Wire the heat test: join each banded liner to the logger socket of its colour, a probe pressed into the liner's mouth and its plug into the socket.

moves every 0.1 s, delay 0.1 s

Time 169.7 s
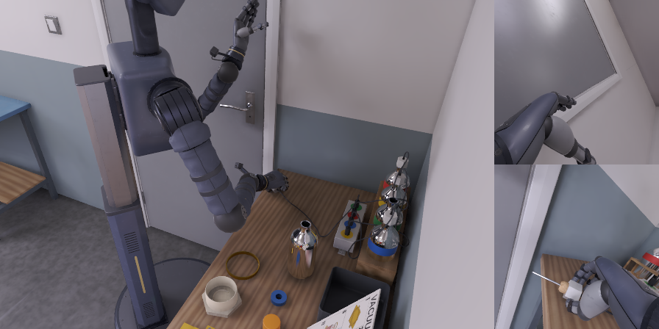C534 R529738558519589541579461547028t515525624i521567626m504568625r488562622l472564609e487681450 L511571581577436495533547418096t515512623i521394624m504394625r487393622l472396602e447674601

R500485500i499476491m501486495r500499500l500499500
R500486500t503532488i499479493m501487496
R500488501t502527491i500481494m501488496
R500491500
Rt502528490
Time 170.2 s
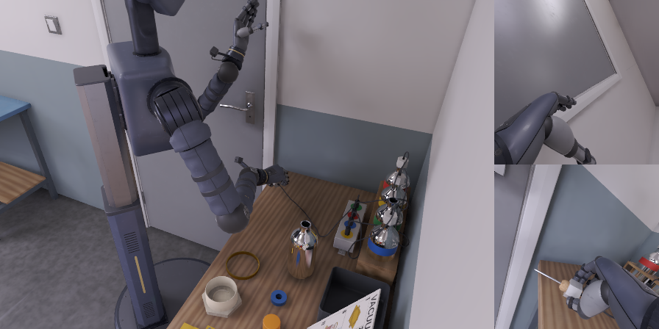C534 R529730558519589541579461547028t515526624i521568626m504569626r488561622l472563609e489679449 L511571580577436495533547418096t515512623i521394624m504394625r487393622l472396602e447674601

hold
hold
R504489496497500498500e510494497
R508477492493500495500e518490493
R513466487489499493500t503530489i499480493e523486492
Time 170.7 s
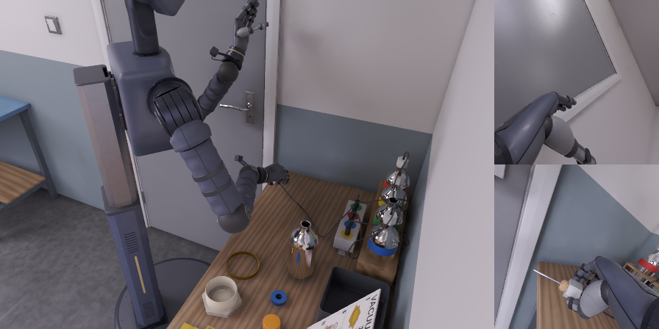C534 R531727557522590539578461548028t515526624i521568626m504569626r488561622l472563609e493677447 L510571581577436495533547418096t515512623i521394624m504394625r487393622l472396602e447674601

R515460484486499491500t503528490i499481494e525483492
R517455482485499490500t503532488i499479493m500487495e526481494
R518453481484499490500t504536485i499477492m500486494e526480496
R518453481483499489500t504539483i499475491m500485494e525479498
R518454481484499489500e524479499
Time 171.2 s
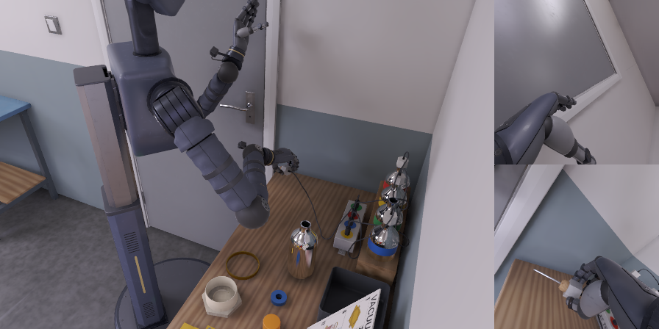C534 R540704547537592514571462560027t516526624i521568626m504569625r488561622l472563609e506667443 L511571580577436495533547418096t515512623i521394624m504394625r487393622l472396602e447674601

R520457480484500489500e522479498
R523459478484500489500t503536485i499477492e521478497
R526464475484499489500t504537484i499476491
R528469473483499490500t503530488i499480493m501487495
R531474470483500490500t502528490i499482494m501488495
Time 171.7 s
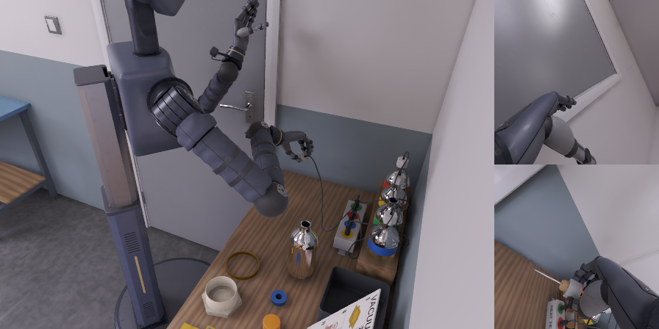C534 R552682533555583488563469571027t516526624i522568626m504568625r488561622l472563609e517655440 L511571581577436495533547418096t515512623i521394624m504394625r487393622l472396602e447674601

R533478468484500489500
R534481466484499489500e507475479
R536483465484499489500e505474478
R537484465484500489500e502478479
R537484465484500489500e500480480
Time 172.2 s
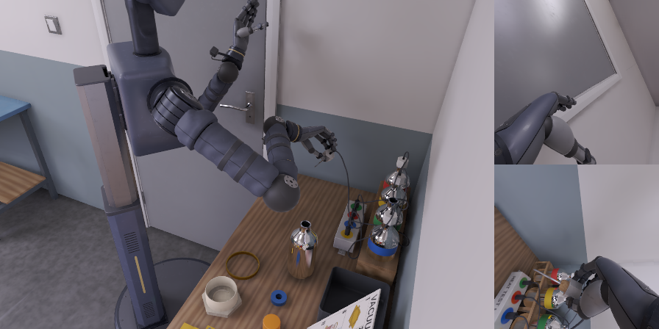C534 R571670514569563466557481580027t516526624i522568626m504568625r488561622l472563609e520642429 L511571580577436495533547418096t515512623i521394624m504394625r487393622l472396602e447674601

R536485465484499489500e498480479
R536485464485499489500e497480480
R537485464485499490500
R537486464486499491500
R538490465488500492500
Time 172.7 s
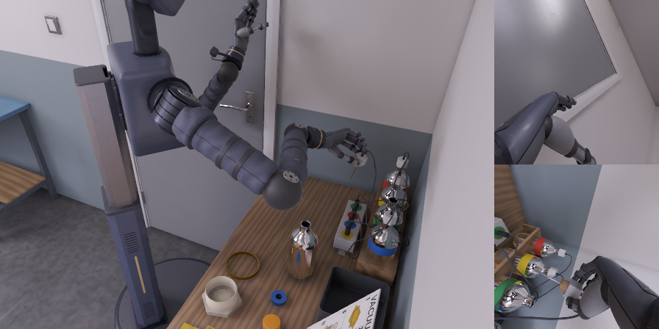C534 R592661494580537452554495584027t516526624i522568626m504568625r488561622l472563609e518632419 L511571580577436495533547418096t515512623i521394624m504394625r487393622l472396602e447674601

R537495468490500493500
R533500473494499495500
R528504478
R521507485500500500500
R515508490
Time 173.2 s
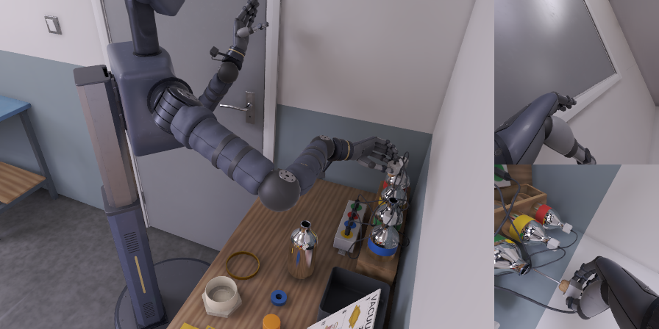C534 R610660478582524448553500585027t516526624i522568626m504568625r488561622l472563609e516630416 L511571580577436495533547418096t515512623i521394624m504394625r487393622l472396602e447674601

R507505496
hold
hold
hold
R500500500
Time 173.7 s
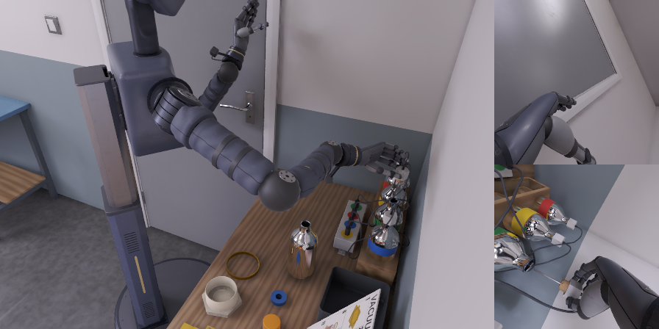C534 R612662476582524448553500585027t516526624i522568626m504568625r488561622l472563609e516630416 L511571580577436495533547418096t515512623i521394624m504394625r487393622l472396602e447674601

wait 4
R500501501
R501504502
R501510502
R500515501
R499520500e501505504
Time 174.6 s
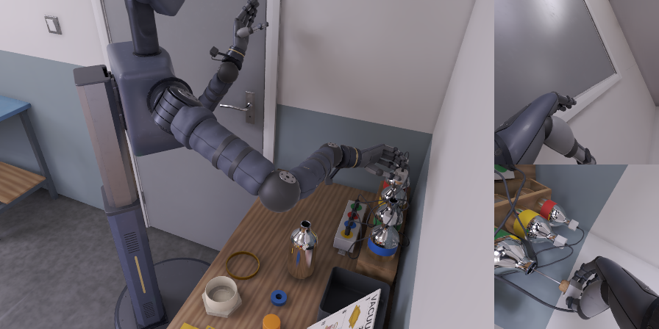C534 R613666477582524448553500585027t516526624i522568626m504568625r488561622l472563609e517632417 L511571580577436495533547418096t515512623i521394624m504394625r487393622l472396602e447674601

R500523500
R500524500
R499525500
R500522500
R500518500
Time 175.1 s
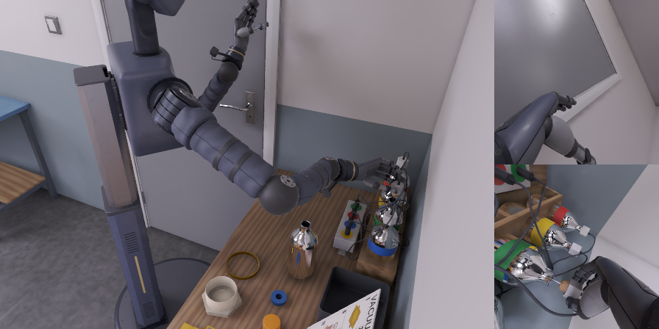C534 R613678477582524448553500585027t516526624i522568626m504568625r488561622l472563609e517637420 L511571580577436495533547418096t515512623i521394624m504394625r487393622l472396602e447674601

R500513500
R499510500
hold
R500501500
R500500500
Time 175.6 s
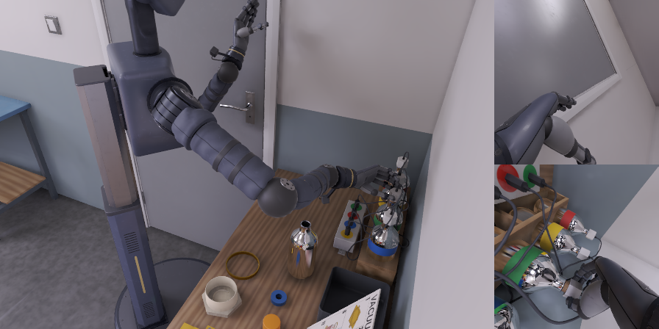C534 R613683477582524448553500585027t516526624i522568626m504568625r488561622l472563609e516639421 L511571580577436495533547418096t515512623i521394624m504394625r487393622l472396602e447674601

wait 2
Rt502527491m500487495
R500501500t502533488i498479493m500485494
R500504500t503534487i498478493
R500507500t503535486i499478492
R499509499
R499509498
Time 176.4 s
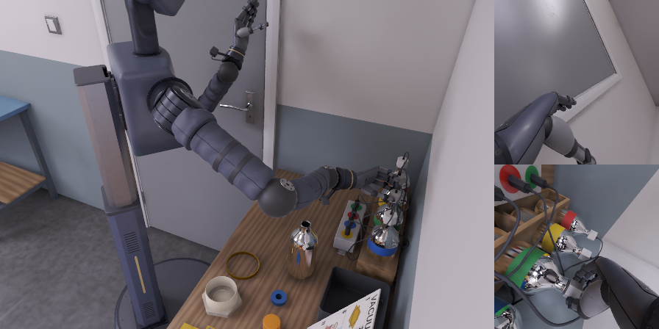C534 R613685477582524448553500585027t515526624i520568626m503568625r488561622l472563609e516640422 L511571580577436495533547418096t515512623i521394624m504394625r487393622l472396602e447674601

R499512498t505539483i500475491m501484493
R499515497t506543480i500473490m502482492
R499519496t508547476i500470488m502481491
R499522495t509548474i499471488m501484494
R499524494t510548474
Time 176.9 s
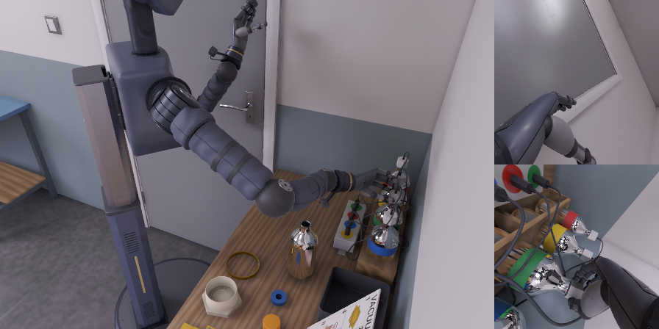C534 R612686477583522448553499585027t509527624i516568625m504569625r488561622l472563609e516642423 L509571581577436495533547418096t515512623i521394624m504394625r487393622l472396602e447674601

R499525494499500503500m501483494
R498528494
R499529493
hold
R499528494
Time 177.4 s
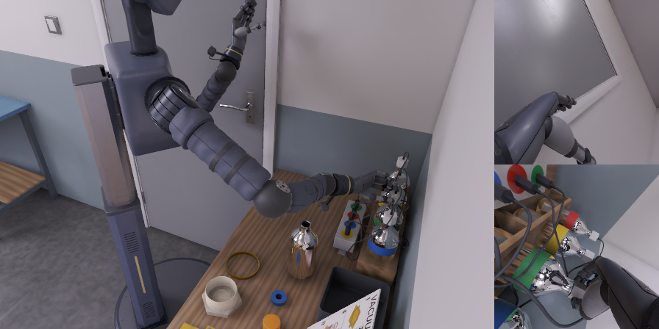C534 R612687477584520449553497585027t507529622i516570626m502571626r487561622l472563609e515643423 L508571581576436495534546418096t515512623i521394624m504394625r487393622l472396602e447674601

hold
hold
R499520495t507525492i503483496m501490498
R500512497t501500500i500499500m500499500e502494498
R501506498t500498500i500501500m500501500r500502500l500502500
R500502499t500497500i499502500m500502500r500503500l500503500
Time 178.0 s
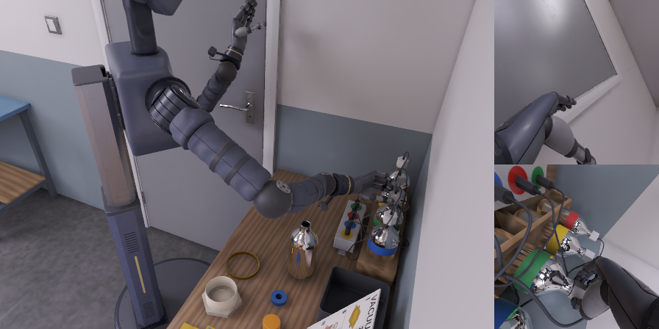C534 R612687476583522449553498585030t506528623i516572626m502573626r487561622l472563609e516641422 L510571581577436495533547418096t515512623i521394624m504394625r487393622l472396602e447674601

R499500500t500497500i499503500m500503500r500505500l500505500
R497498501t502491500i501506499m501507499r500511500l500512500
R492496505t505485501i502513499m501514499r500519500l499518500
R486493510t507487501i504509499m502508499r501518500l500514500
R479491514t506493501i504503500m501501499l501508500
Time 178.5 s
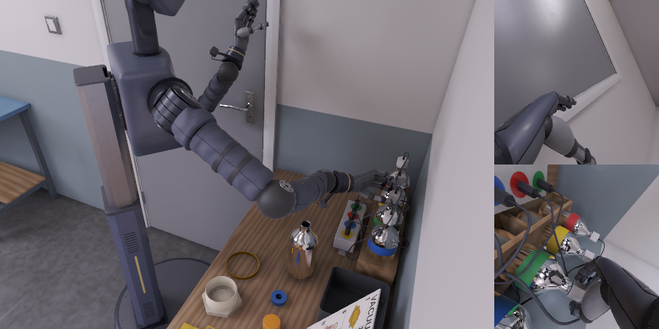C534 R609686478582523448553501585053t509516623i517583625m503584626r487577622l471580609e515641421 L511571580577436495533547418096t515512623i521394624m504394625r487393622l472396602e447674601

R474489516i503498500m501497500r501503500l501503500
R471488517
R471486517t501500500r500499500
R473482516
R476478514e503495500
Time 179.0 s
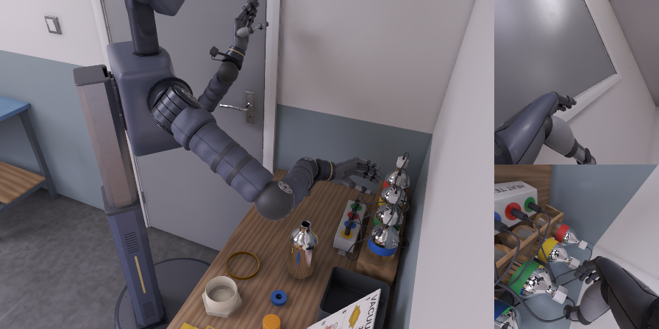C534 R595679487582523448553501585056t514511624i520583625m504583625r488583621l472585609e515641420 L511571580577436495533547418096t515512623i521394624m504394625r487393622l472396602e447674601

R480475512
R482474511
R485476509
R489482507
R494491504
